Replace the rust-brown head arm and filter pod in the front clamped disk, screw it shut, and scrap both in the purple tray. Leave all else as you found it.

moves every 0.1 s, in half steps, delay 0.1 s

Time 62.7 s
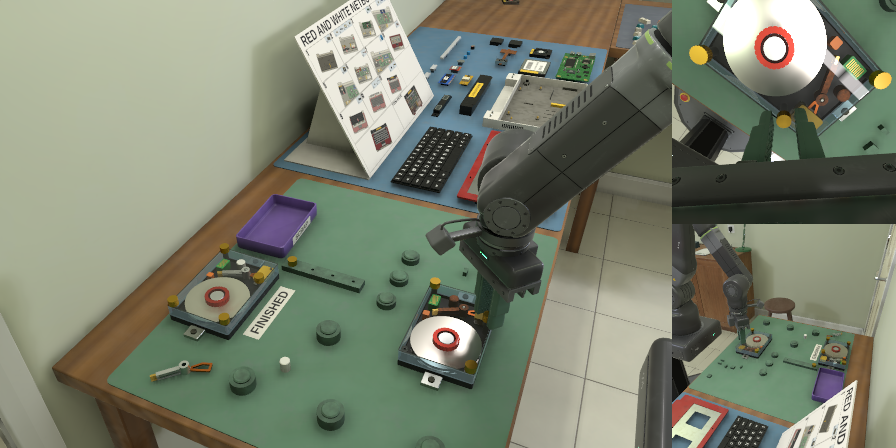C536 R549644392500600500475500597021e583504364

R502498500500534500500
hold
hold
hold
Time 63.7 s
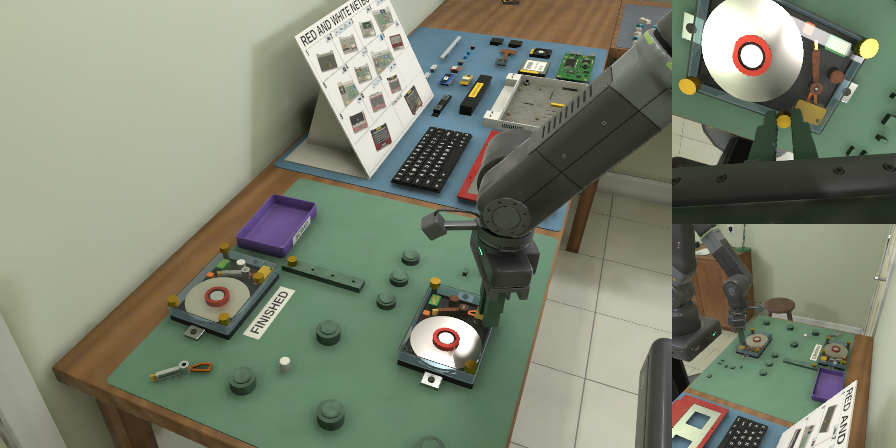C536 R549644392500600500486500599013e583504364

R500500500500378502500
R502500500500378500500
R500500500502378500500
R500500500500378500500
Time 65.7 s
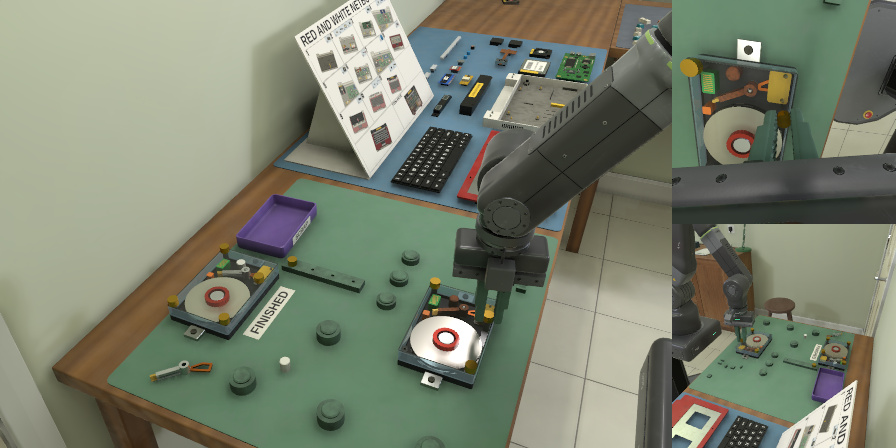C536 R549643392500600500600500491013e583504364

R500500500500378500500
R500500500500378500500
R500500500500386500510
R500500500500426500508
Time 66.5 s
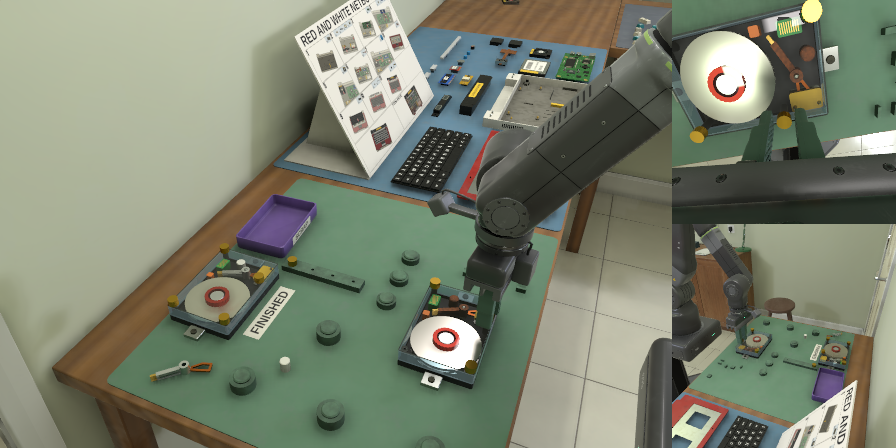C536 R549643392500600500553500585021e583504364

R502500500500596500500
R502498500500618500500
R502498498500622500500
R502500498500622500500
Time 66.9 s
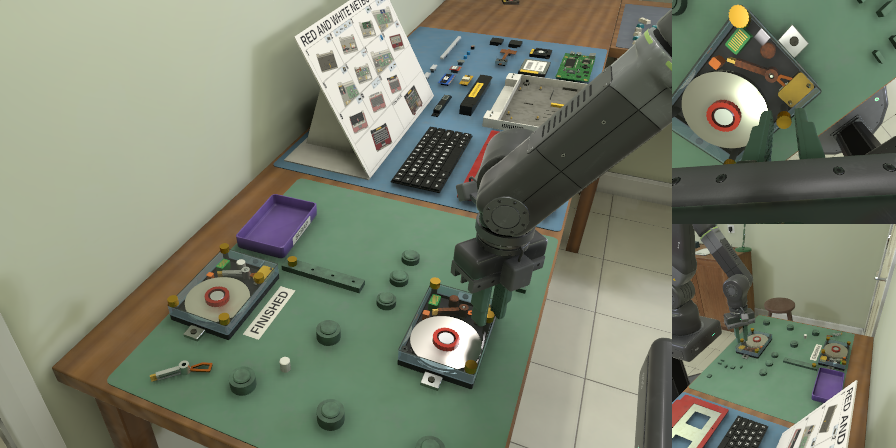C536 R549643392500600499598500521021e583504364

R500500500500622500500
R500500500500622500500
R500498500500622500500
R502498500500622500500
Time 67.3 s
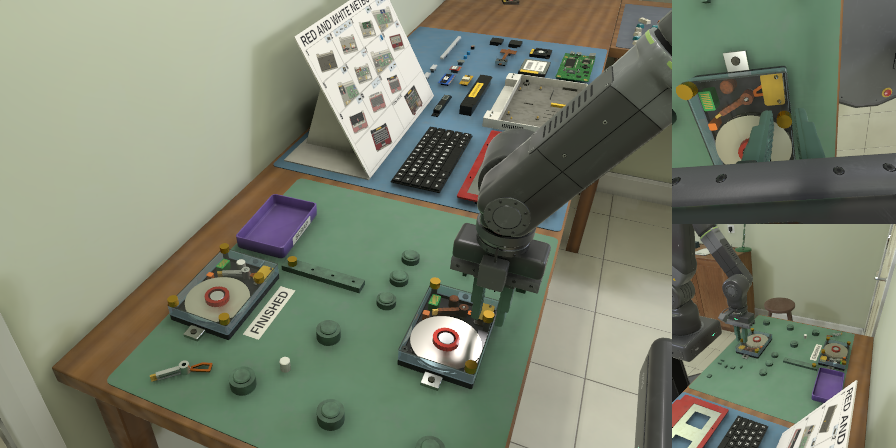C536 R549644392500600500584500446021e583504364

R502500500500622498500
R500500500500622498500
R500500500500622500500
R502500500500622500500
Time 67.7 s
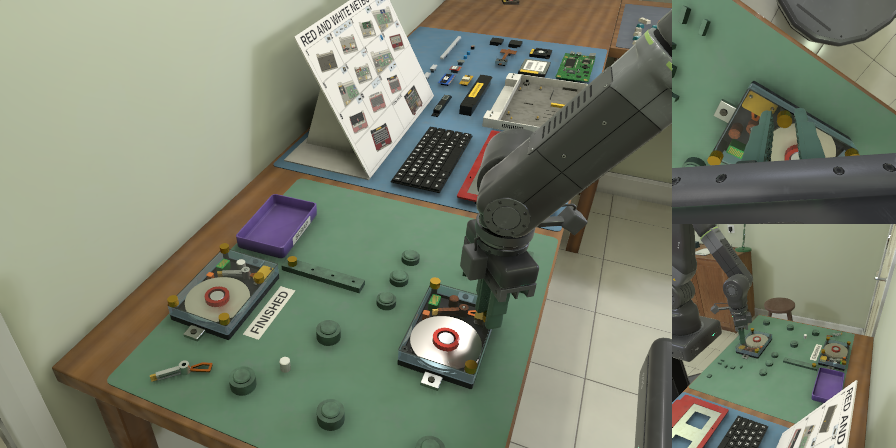C536 R549643392500600500511500401021e583504364

R502498498500614500479
R500498498500572500500
R500500500500528500500
R500500500
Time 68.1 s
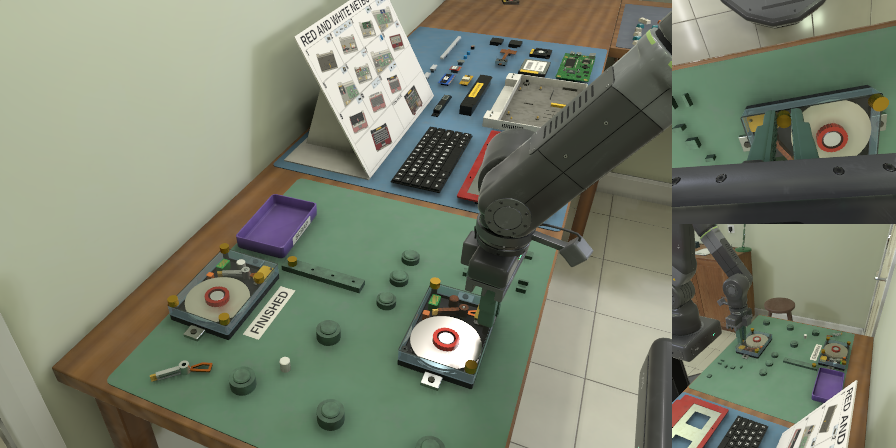C536 R549643392500600500448500415013e583504364

R500500500500492500500
R500500500500448500500
R500498500500404500500
R500498500500382500500
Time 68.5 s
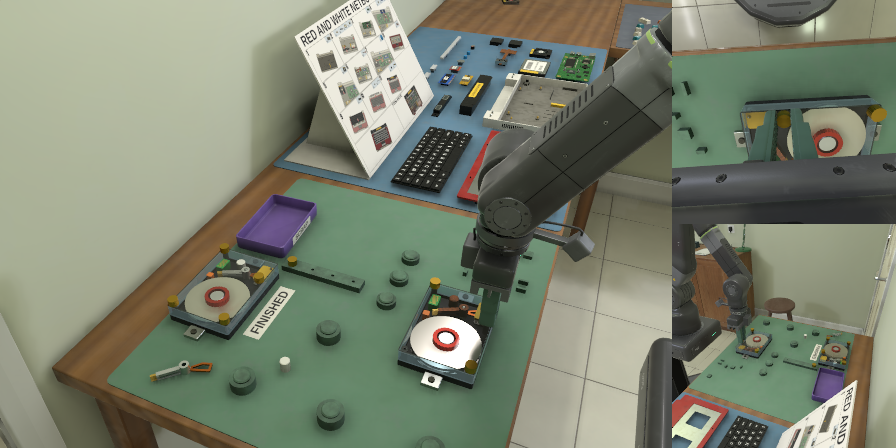C536 R549643392500600500470500405013e583504364

R500498500500378500500
R500498500500378500500
R500496500500378500500
R500496500500378500500
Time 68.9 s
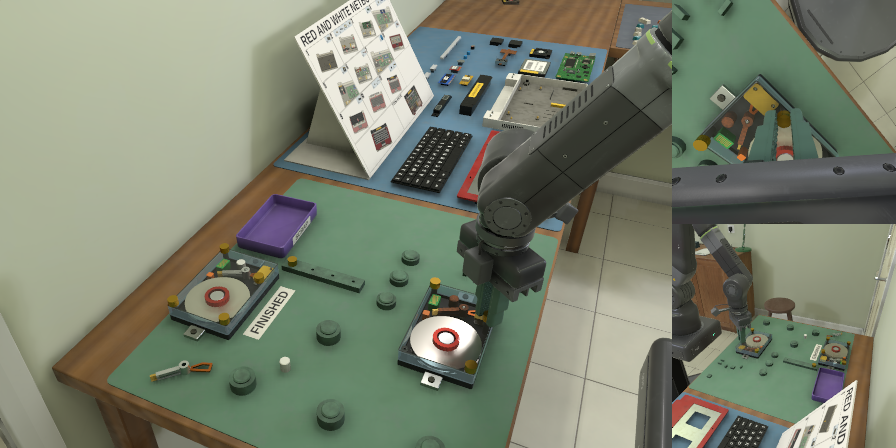C536 R549643392500600500555500416013e583504364

R500496500500378500500
R500494500500378500500
R500494500500378500500
R500494500500378500500
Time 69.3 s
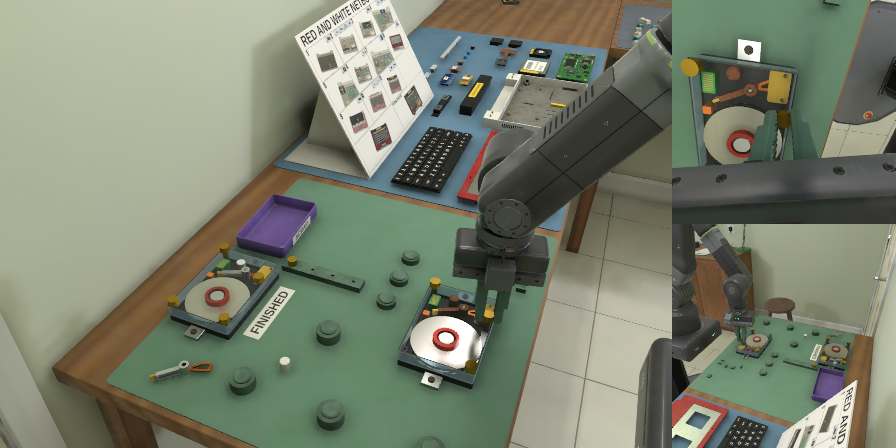C536 R549643392500600500600500502013e583504363

R502494500500378500500
R502498500500378500500
R502498500498386500500
R502500498498428500500
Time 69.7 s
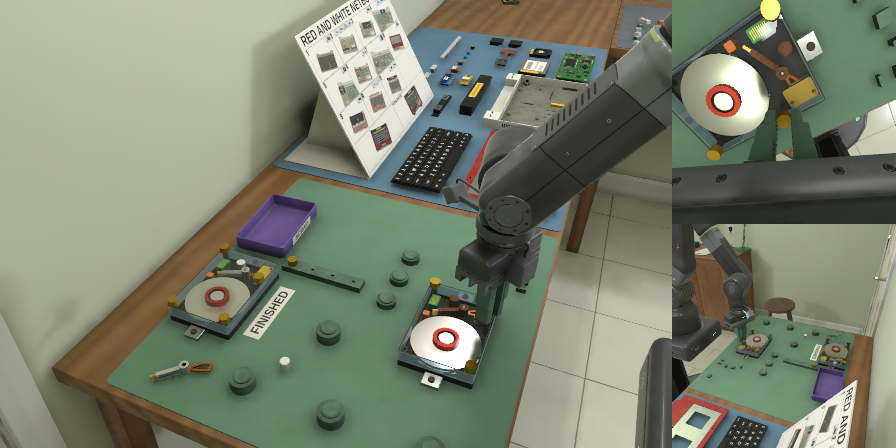C536 R549642392500600500570500572013e584503363

R502500500500472500500
hold
hold
R500494498
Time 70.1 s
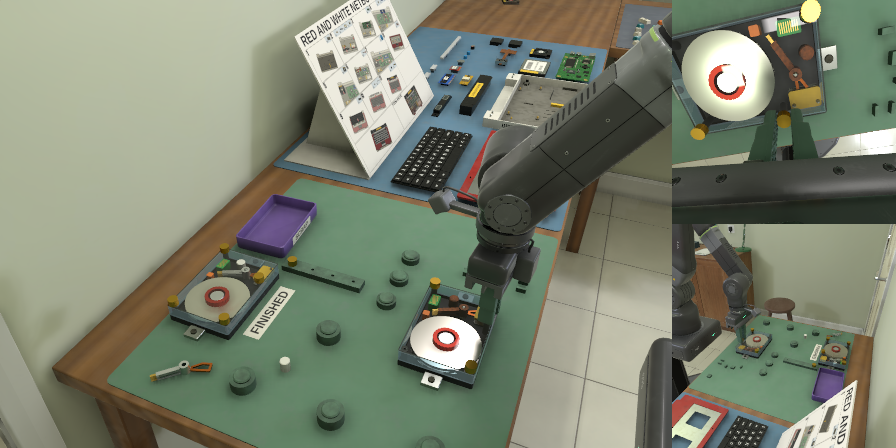C536 R549642392500600500552500585013e584503363

R500490498
R502484500
R500482502500506500500
R490478506500530500500
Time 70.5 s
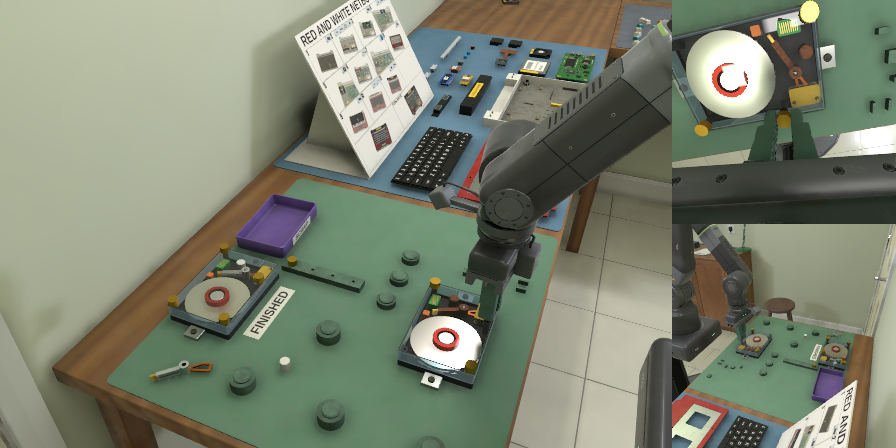C536 R549640392500600500553500585013e586503363

R473478513500560500500
R447482529500584500500
R426488540500596500500
R416492546500600500500
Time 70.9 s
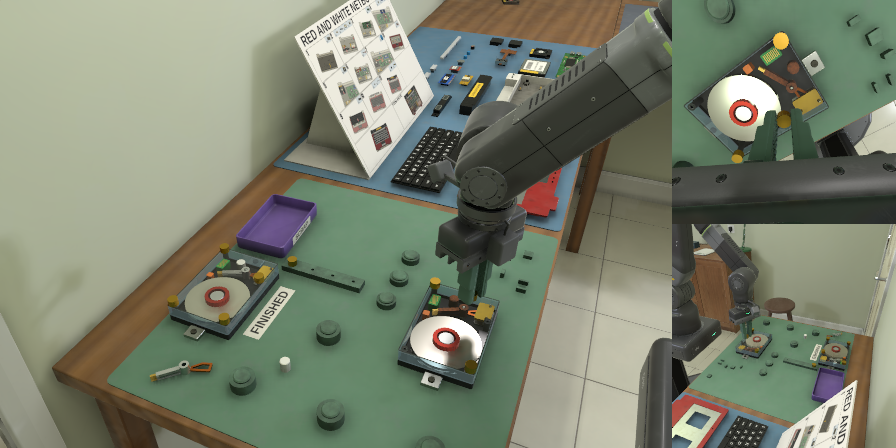C536 R541636397500600500586500551013e586503363

R414496546500602500500
R414498546502604502500
R414498546502604502500
R416498546500602500500
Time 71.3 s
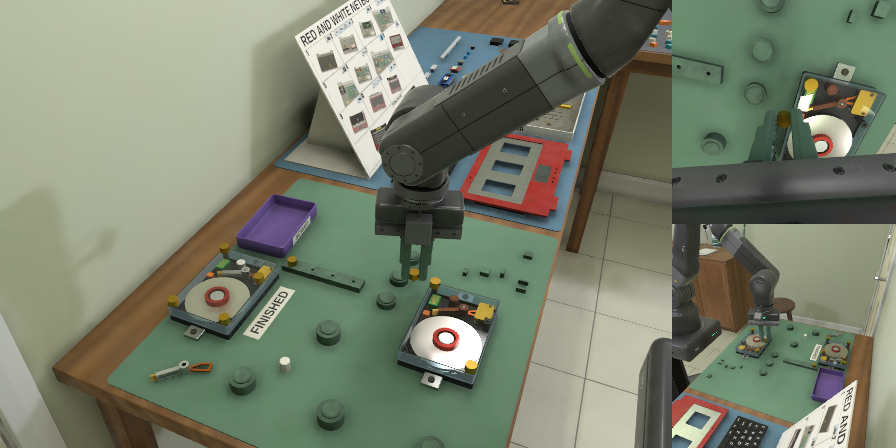C536 R523635407500600500598500478013e575508369

R416500546500602500500
R416500546500602500500
R416502546500604502500
R416510546502604502500
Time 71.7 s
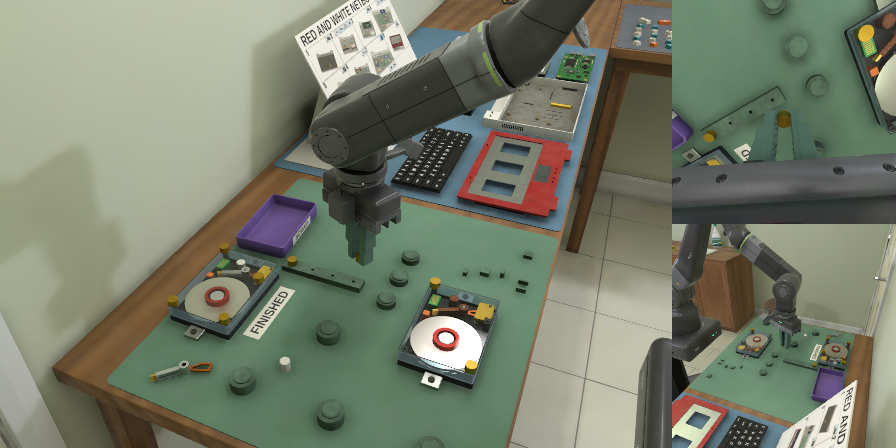C536 R504636417501600499556499417013e563516375

R420518544502602500500
R440528533500590500500
R463536520500574502500
R484530509500544502500
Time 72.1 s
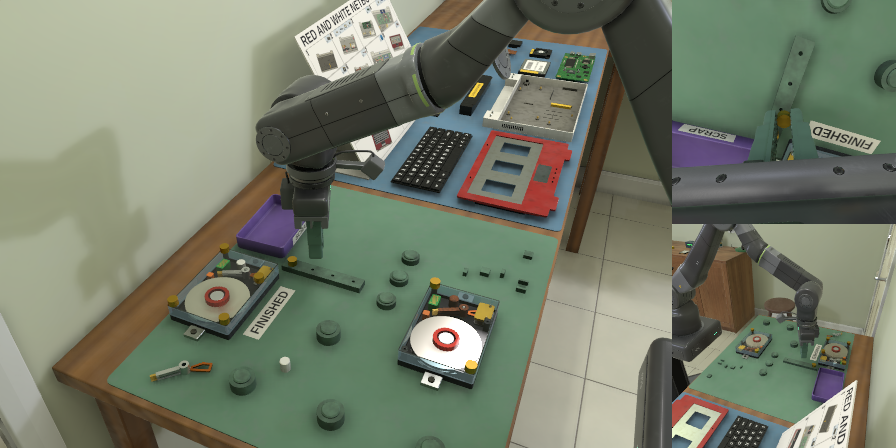C536 R489641425501600500490500400013e551526381

R496520502
R502510500
R504506498500500500500
hold
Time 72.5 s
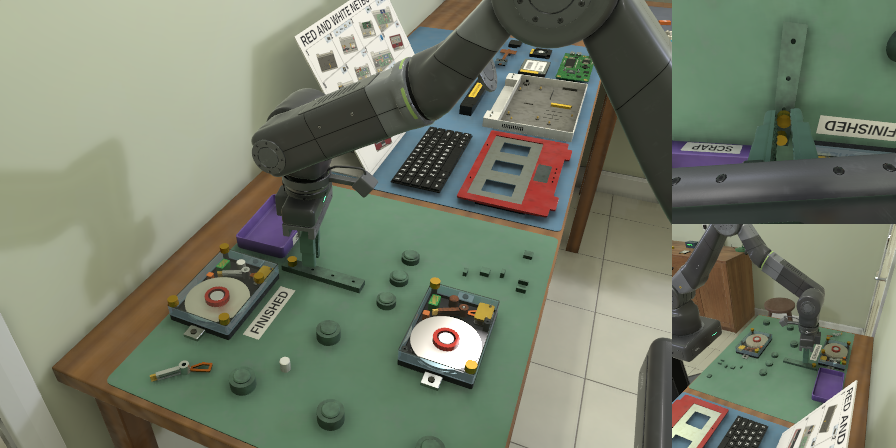C536 R488645426500600500477500403013e548530382

R502500498
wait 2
R502504500
R502508500
R502512500
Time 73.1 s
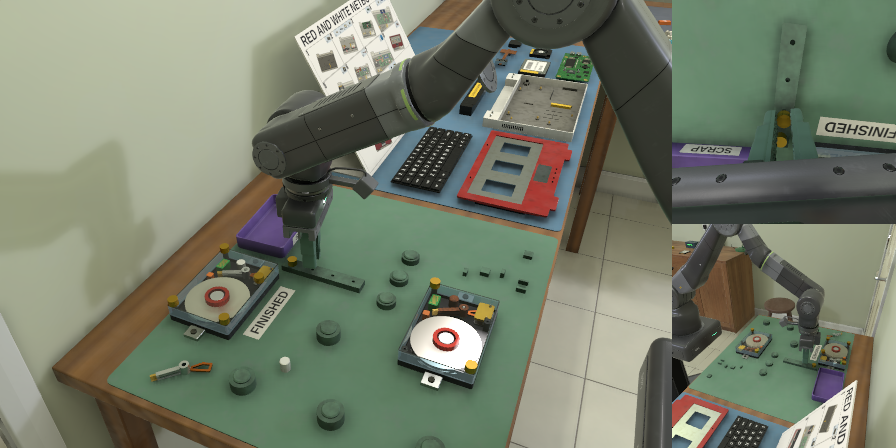C536 R488646426500600500477500403013e547531383

R502512500
R502510498
R502506498
hold
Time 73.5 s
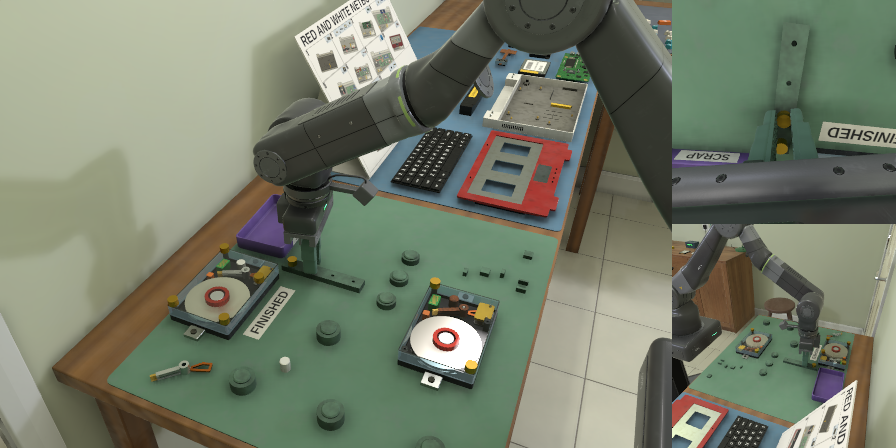C536 R488648426500600500477500403013e546532383

hold
R500500500500500500510
R500500500500500500509
hold
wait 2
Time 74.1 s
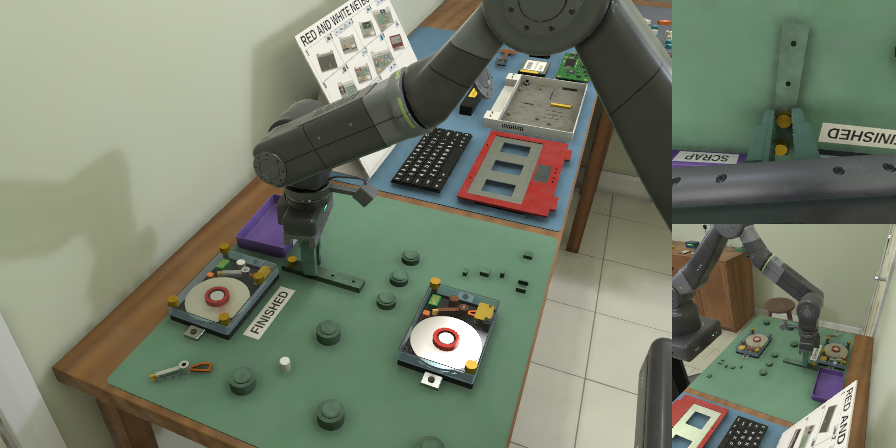C536 R488649426500600500477500403023e546532383

hold
R502494500
R502488500
R502480500
R502472498
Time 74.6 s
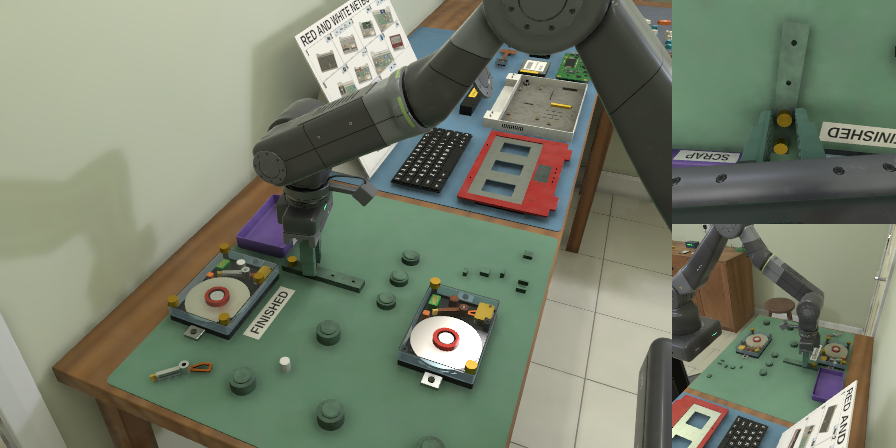C536 R488648426500600500477500403022e546531383

R508464494500516500503
R515456483500544500500
R534456464500570500500
R555464441500588500500
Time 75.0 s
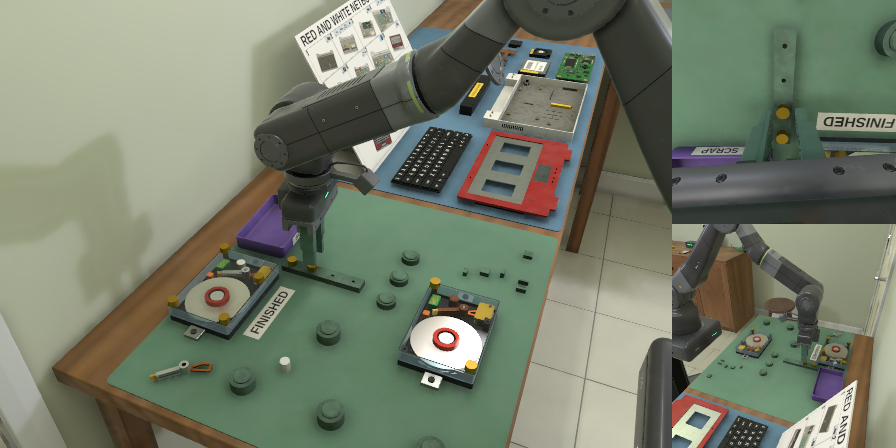C536 R489641424500600500463500407022e550527381

R571476427500596500500
R574486422500600500500
R574494422500600500500
R572498422498600500500
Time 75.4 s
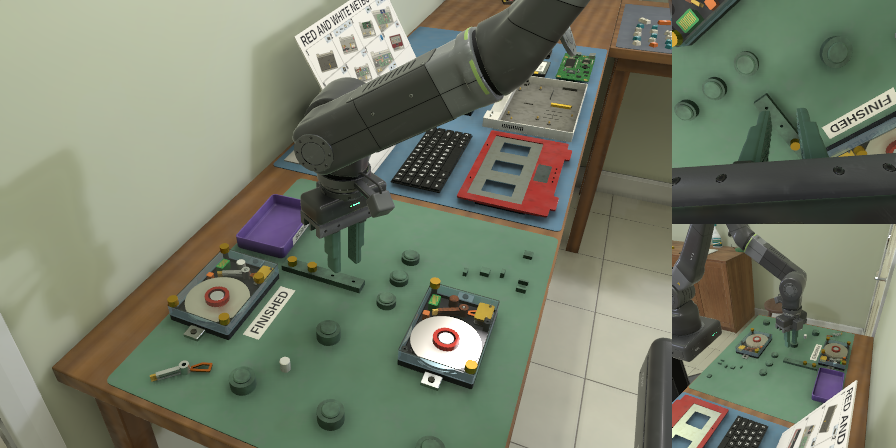C536 R504635408500600500409500459025e564514370

R572500422498600500500
R572500424500600498500
R572498424500600498500
R572500424500600500500
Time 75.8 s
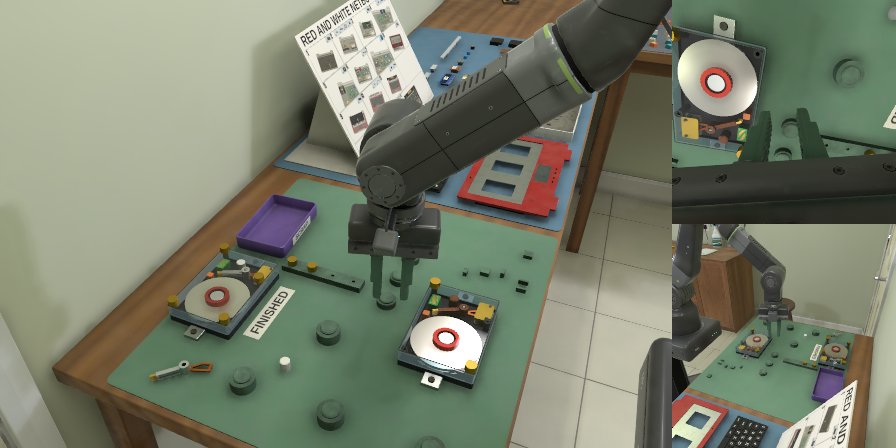C536 R518635394500600500402500522025e572508363

R574502422498600500500
R574508422498600500500
R563514435500594500500
R544520456500582500500
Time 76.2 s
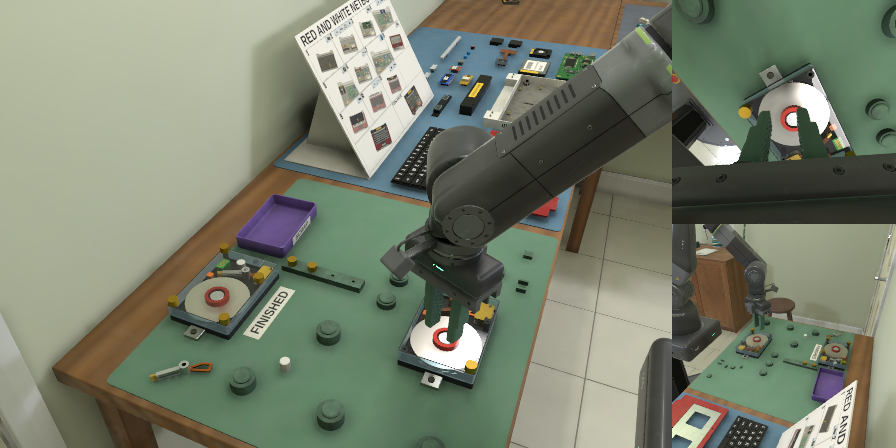C536 R533636378500600500442500581025e583503355

R523524477498558500500
R510528492498528500500
R502526498
R500518500
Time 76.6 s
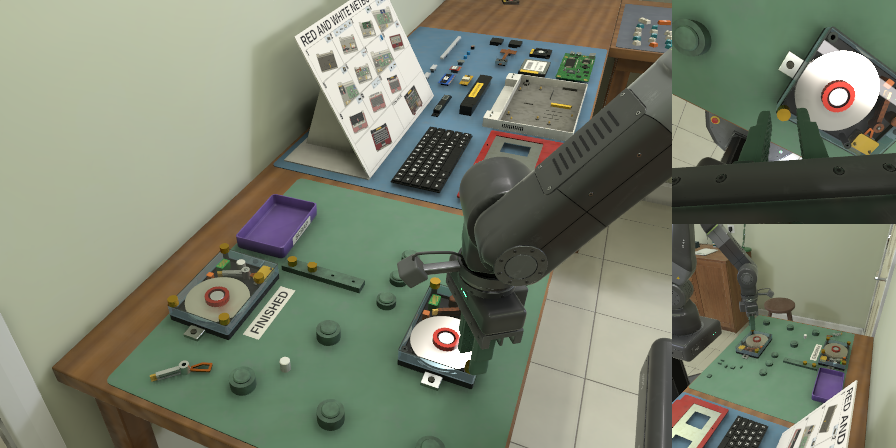C536 R539641371500600500481500598025e583503353

R502510500500500500500
hold
hold
hold
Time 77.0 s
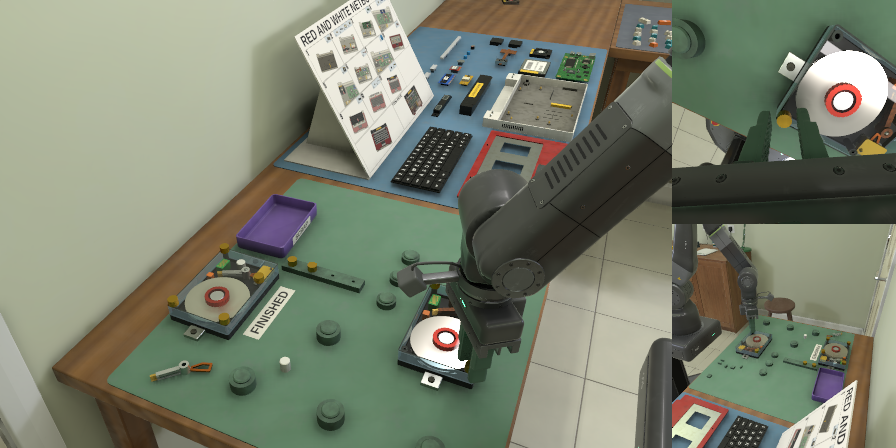C536 R539644371500600500482500598025e580504353

R500500500500500500475
hold
hold
hold
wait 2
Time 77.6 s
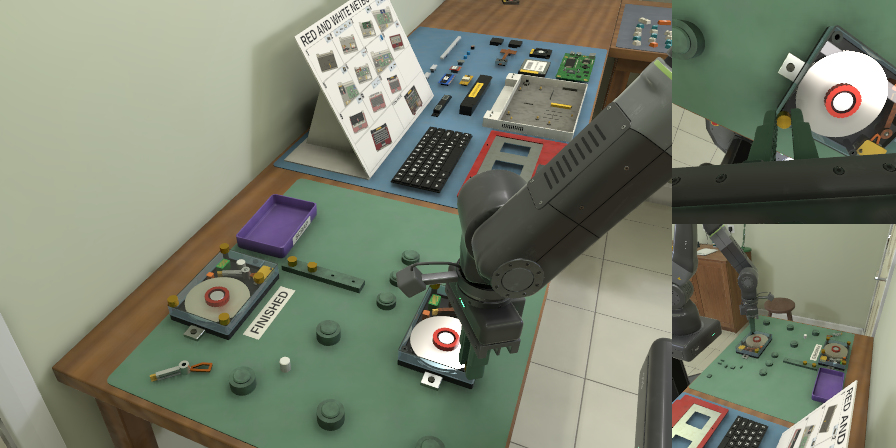C536 R539644371500600500482500598013e580504353

R502498500500474500500
R502498500500426500500
R502498500500390500500
R502498500500378500500
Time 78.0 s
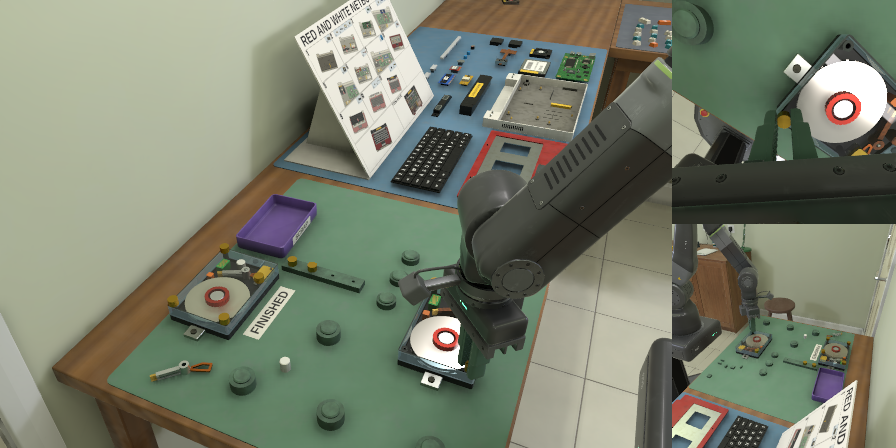C536 R539644371500600500459500591013e580504353

R502498500500378500500
R502498500500378500500
R502498500500378500500
R502498500500378500500
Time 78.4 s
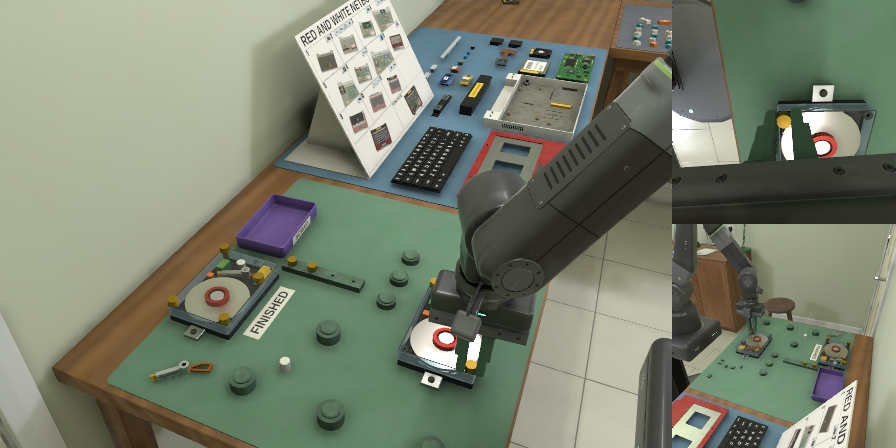C536 R539644371500600500403500525013e580504353

R502498500500378500500
R502498500500378500500
R500498500500378500500
R500498500500378500500
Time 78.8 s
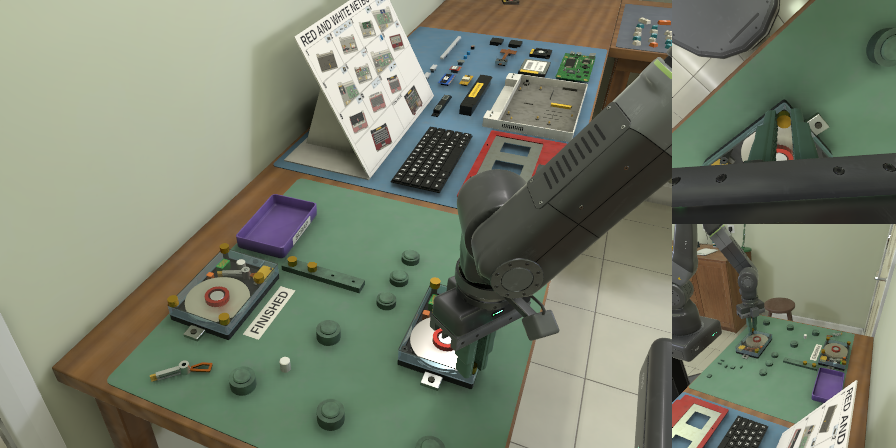C536 R539644371500600500420500440013e580504353

R500498500500378500500
R500498500500378500500
R500498500500378502500
R500498500500378502500
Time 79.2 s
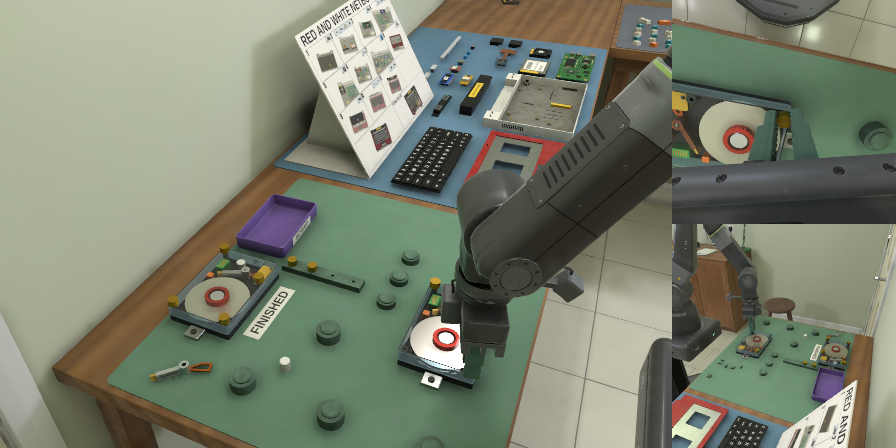C536 R539644371500600500497500400013e580504353

R500498500500378502500
R500498500500378500500
R500498500500378500500
R500498500500378502500
